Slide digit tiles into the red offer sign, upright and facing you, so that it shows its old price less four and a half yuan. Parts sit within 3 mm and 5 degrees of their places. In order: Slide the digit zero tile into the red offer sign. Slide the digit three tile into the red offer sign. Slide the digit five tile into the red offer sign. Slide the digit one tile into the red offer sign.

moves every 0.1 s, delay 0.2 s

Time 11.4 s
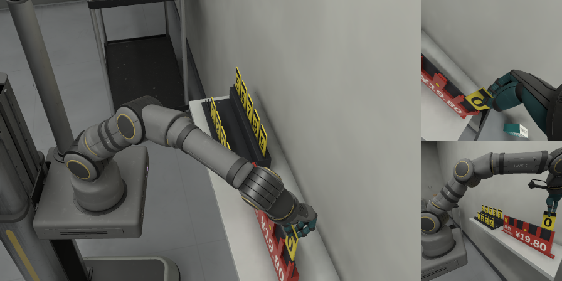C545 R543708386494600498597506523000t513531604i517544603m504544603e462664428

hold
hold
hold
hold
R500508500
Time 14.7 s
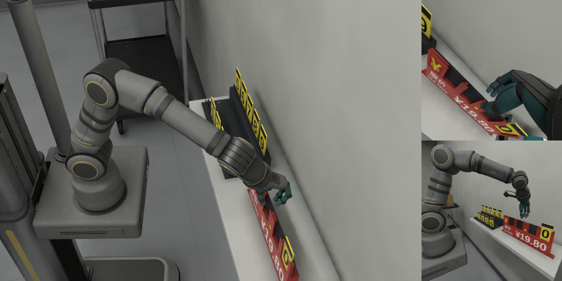C545 R532719421495600498597505522021t512522605i517556605m503556605e441650444

R478506571501501498500
R478505570
R477505570
R477506570501500499500
R478507571501500498500
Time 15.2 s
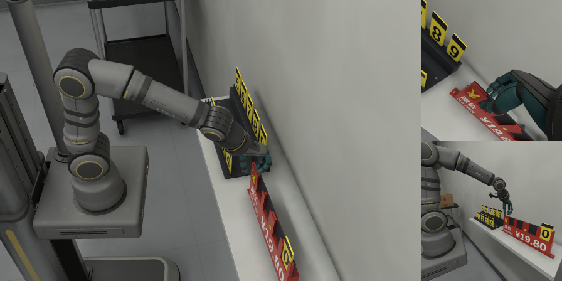C545 R525721445497600499598503521021t512522605i517556605m503556605e429647446

R478509570
R478511570501501498500
R478514569
R479519566
R481524561
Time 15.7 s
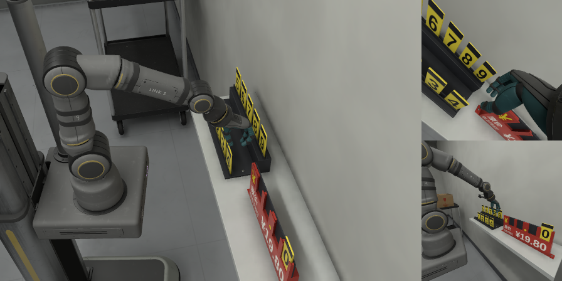C545 R516724472499600499598501521021t512522605i517556605m503556605e422647447

R485530549
R489534536
R494532522
R497528511
R499519504
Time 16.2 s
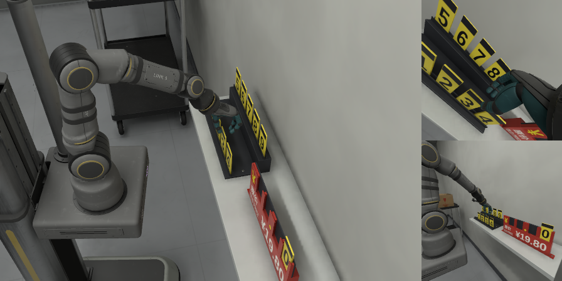C545 R510734492500600499598500520021t512522605i517556605m503556605e425647451

R499511501
hold
hold
hold
hold
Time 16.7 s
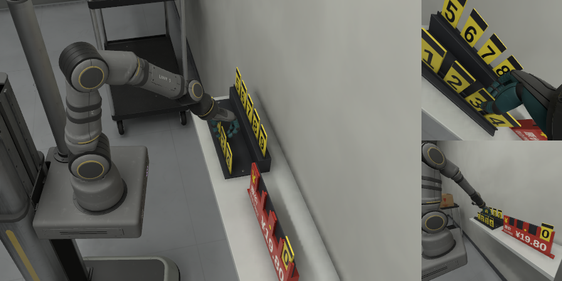C545 R509741494500600500598500521021t512522605i517556605m503556605e430648452

hold
hold
R501499498
R502499498
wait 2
R501500499
hold
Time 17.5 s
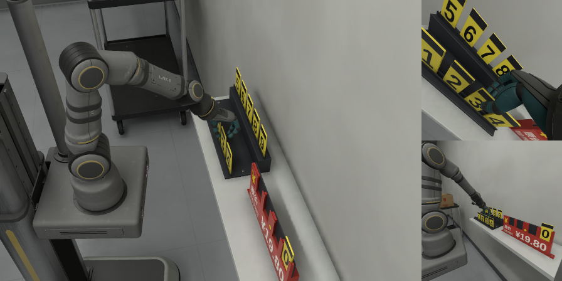C545 R509740494500600500598500521021t512522605i517556605m503556605e430648452

hold
Rt501509500i501492500m500490500
hold
Ri500491499m500490498
Ri499493499
Rm500497499
Rt500502499i500497499
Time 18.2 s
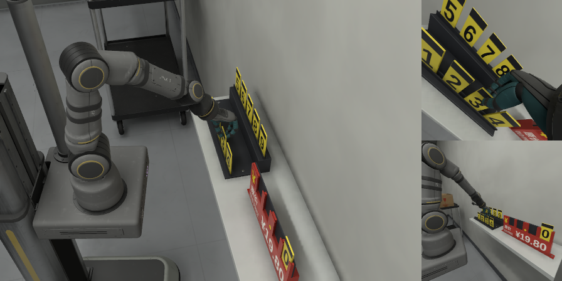C545 R509741494500600500598500521004t513530605i518547605m503546604e430648452

Rt500504498m501496499
Rt500506498i500497498
Rt500507498i500496498m501496499
Rt500508498
Rt500509498i499496499m500496498
Rt500510498m500497498
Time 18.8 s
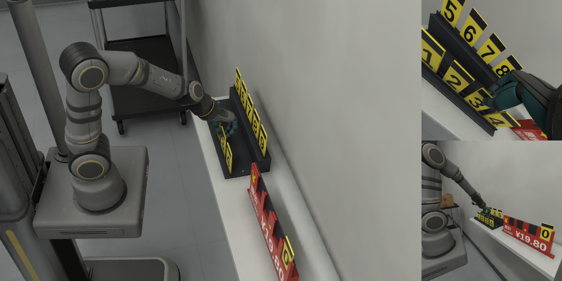C545 R509741494500600500598500521000t513531605i518544604m504544604e430648452

hold
hold
R500491499
R501480499
R501463499
R500449499
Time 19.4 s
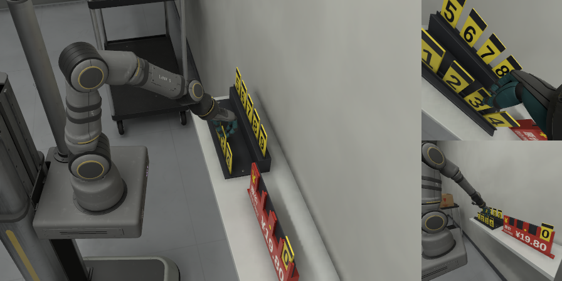C545 R509739494500600500598500520000t513532605i517544605m504544604e429648452

R500439499
R500436498
R503441490
R506450480500499501500
R512463463
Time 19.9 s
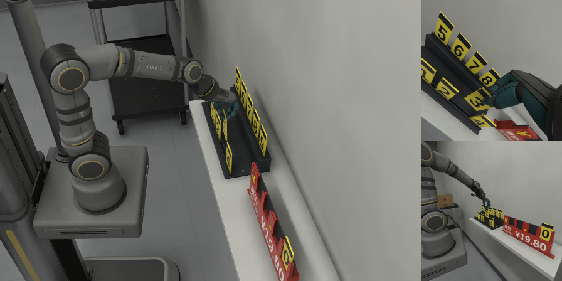C545 R510720494500600500598500520000t513532605i517545605m504544604e421647450

R517475448500499501500
R521484436500499501500
R523490430500499501500
R524492427500499501500
R525494426500499501500
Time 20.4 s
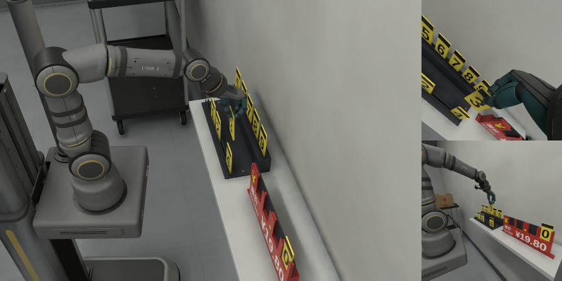C545 R515707478499600500598501521000t513532605i517545605m504544604e416647447

R525494425499499501500
R525495425499499501500
R524495425499499501500
R524495425499499501500
R524495425
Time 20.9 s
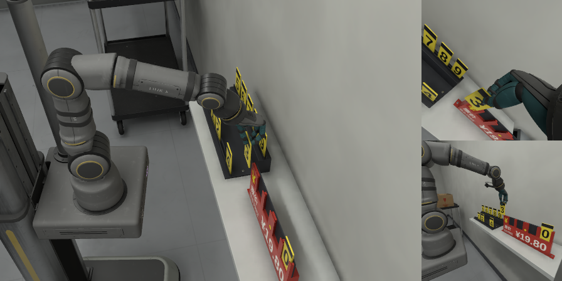C545 R525705447497600500597503523000t513532605i517545605m504544604e425647446

R525495425499499501500
R525496426
R524498427
R522500433
R519502441
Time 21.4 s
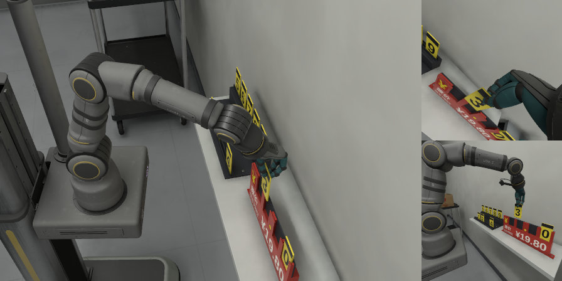C545 R533703421495600499597505524000t513532605i517545605m504544604e438649445

R514505455
R510507469
R505506482
hold
hold
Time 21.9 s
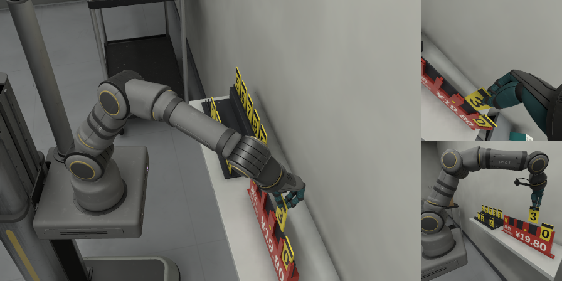C545 R539704402495600499597505524000t513532605i517545605m504544604e452655438

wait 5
R500500501
hold
hold
hold
hold
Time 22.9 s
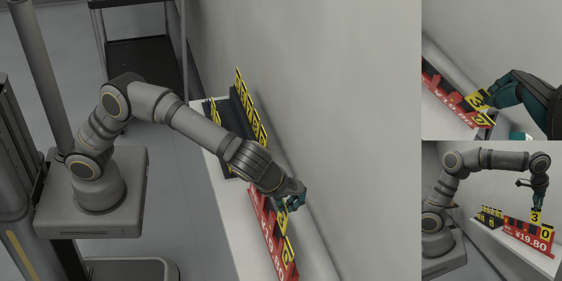C545 R540705401495600499597505524000t513532605i517545605m504544604e453656438

R500500500500499500500
R499502500501498500500
R499505501
R499507500501498500500
R500508500
R500507500
R500507500
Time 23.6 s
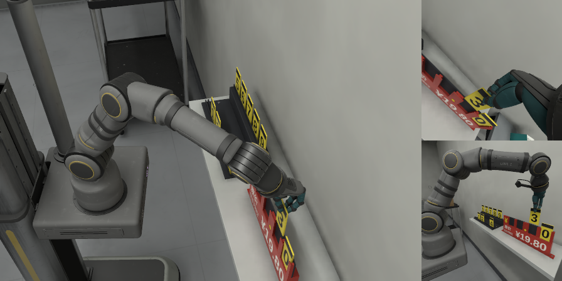C545 R539706401495600500597504526000t513532605i517545605m504544604e453656437

R500505500
hold
hold
hold
hold
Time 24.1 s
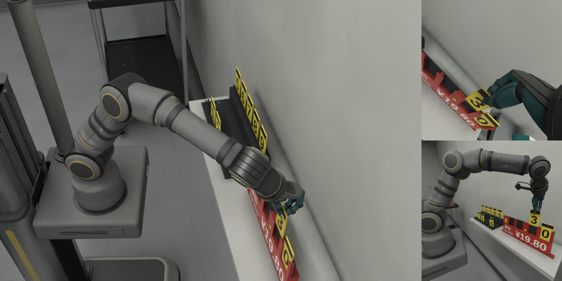C545 R539709401495600500596504526000t513532605i517545605m504544604e454656437

R500509500
R500517500
R500528500
R500533500
R500532500
R500526500
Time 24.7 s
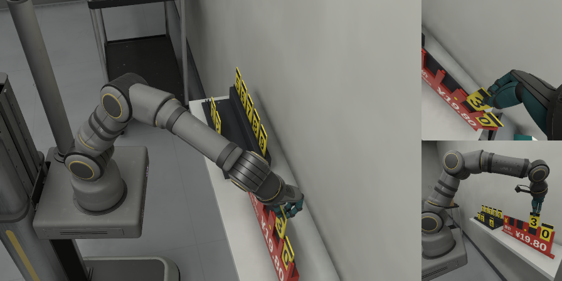C545 R539713401496600500596504526000t513532605i517545605m504544604e454656437

R500517500
hold
hold
hold
hold
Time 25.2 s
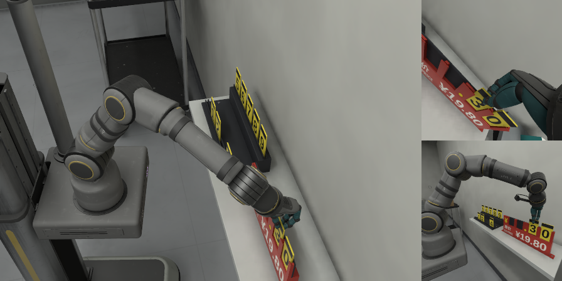C545 R539722401496600500596504526000t513532605i517545605m504544604e455657436

hold
Rt499500500i500499500m499500500
Rt501500500i500499500m500499500
Rt500499500i500501500m500501500
R501499500t500499500i500502500m500502500
R501498500t500498500i500503500m500503500
R501496500t500498500i500503500m500503500
R500490502t500492499i500509500m500509500
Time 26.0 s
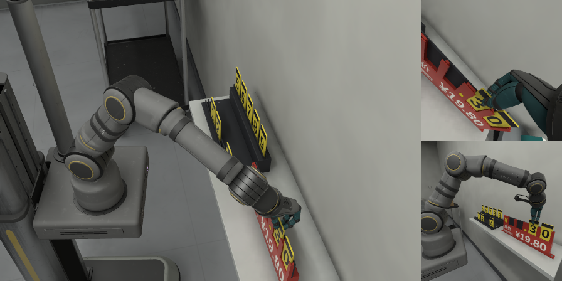C545 R539722401495600500596504526005t512529606i517547605m504546604e455657436

R499484507
R497479522m500507501
R496477539
R494480556
R493485568i501501500
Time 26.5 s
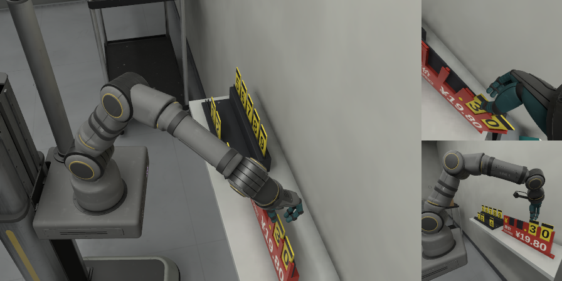C545 R539718405496600500596504526021t512522605i517555605m504555605e454656438

R491490575
R491494579500500500500
R491497580500501499500
R491500580
R491501580
